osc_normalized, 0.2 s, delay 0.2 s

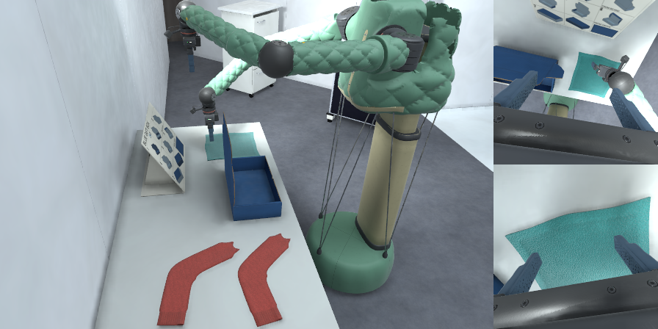R 796 -196 72, -5 8 -100, -7 -99 -8, 110. L 873 -23 505, 0 0 -100, 0 -100 0, 110. Base. Camera 880 1547 1013, -13 -83 -55, -99 15 0

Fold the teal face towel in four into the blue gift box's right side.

[0.025, 0.014, -0.002, -0.032, -0.017, 0.012, -1.00, -0.002, 0.000, 0.001, 0.000, 0.000, 0.000, -1.00, 0.000, 0.000, 0.000]
